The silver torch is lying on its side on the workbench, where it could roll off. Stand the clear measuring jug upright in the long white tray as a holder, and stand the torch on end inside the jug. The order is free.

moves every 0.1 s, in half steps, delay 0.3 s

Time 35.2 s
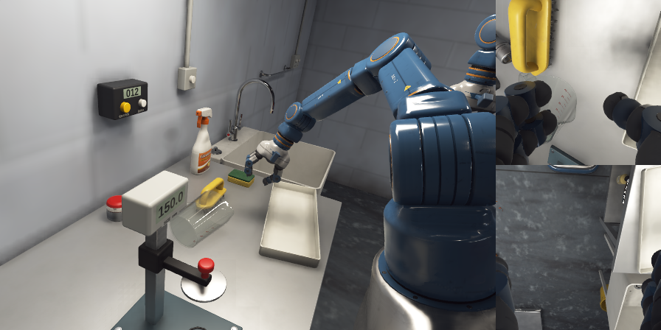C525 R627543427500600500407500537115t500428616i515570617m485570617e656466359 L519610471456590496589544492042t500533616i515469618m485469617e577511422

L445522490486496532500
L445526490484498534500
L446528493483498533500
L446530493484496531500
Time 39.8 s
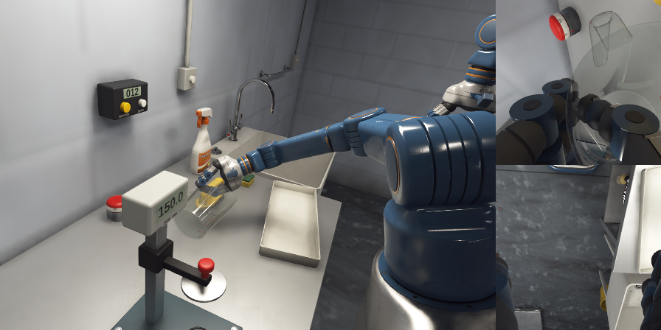C525 R627543427500600500407500537115t500428616i515570617m485570617e656466359 L480614452415544471551583476000t500510615i515492620m484494619e574550423

hold
hold
L500498497
hold
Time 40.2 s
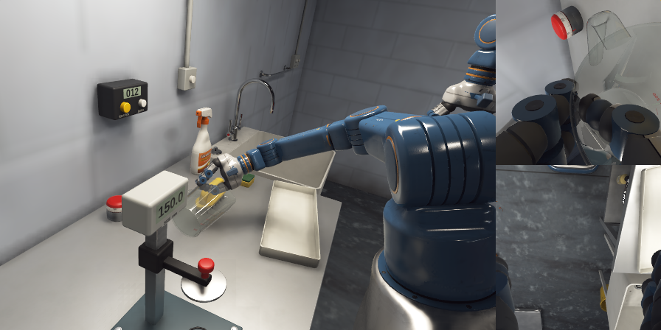C525 R627543428500600500407500537115t500428616i515570617m485570617e656466359 L480613452415544470551583476000t500511615i515493619m484494619e575548423

hold
L501488498501504493500
L500476497505510485500
L498464499507516480500
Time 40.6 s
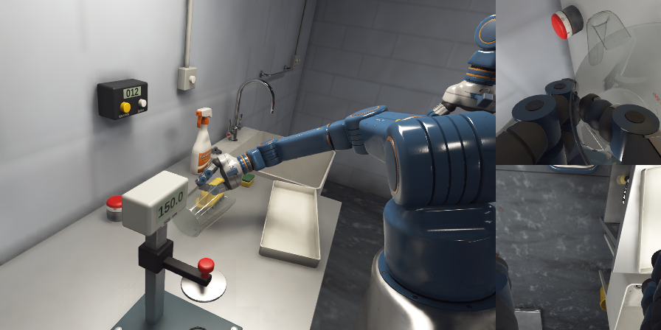C525 R627543428500600500407500537115t500428616i515570617m485570617e656466359 L480613452415544470551583476000t500511615i515493619m484494619e575548423

L500458497506520474500
L501454498509520471500t500483487m501513492
L501454498509520471500
L501456498509522471500
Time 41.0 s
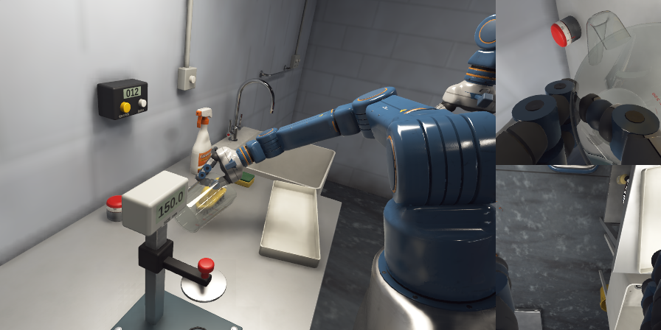C525 R627543428500600500407500537115t500428616i515570617m485570617e656466359 L480607452419555480558577474000t500511615i515493619m484494619e577538424

L506458502509522471500
L516464506509520471500
L528470511509520468500
L541476517507522470500
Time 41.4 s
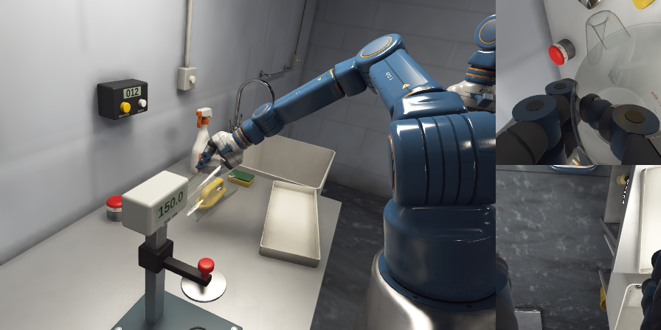C525 R627543428500600500407500537115t500428616i515570617m485570617e656466359 L480598452431573497570565469000t500511615i515493619m484494619e571512423

L551480523509522471500
L559486526509520471500t500483486i499517489
L563488530510520469500
L565490529510520469500
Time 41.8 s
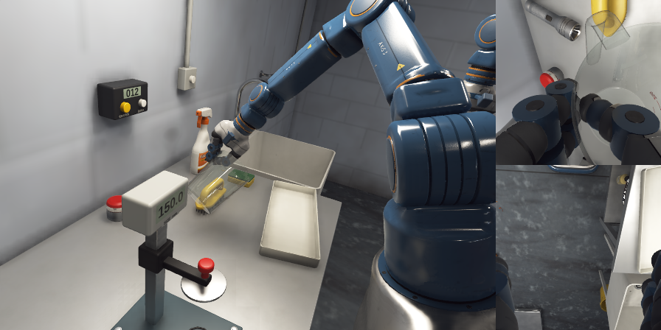C525 R627543427500600500407500537115t500428616i515570617m485570617e656466359 L488592455450586513577550460000t500511615i515493619m484494619e557491415

L565492529509522471500
L565496529507522470500
L565500529509520468500
L565504529510520469500
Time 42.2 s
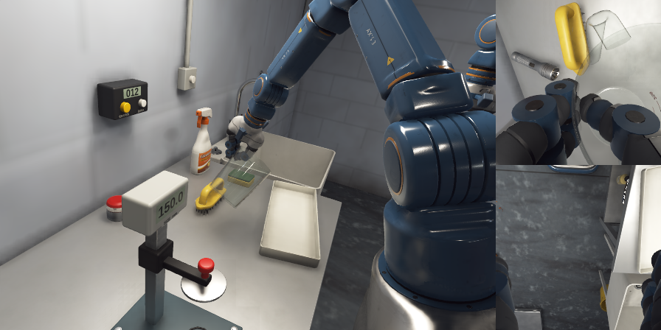C525 R627543427500600500407500537115t500428616i515570617m485570617e656466359 L502589462474593526579536451000t500511615i515493619m484494619e545481405

L563508530510522469500
L565512529509522468500
L566516527509522468500m502512493
L566520530509520468500
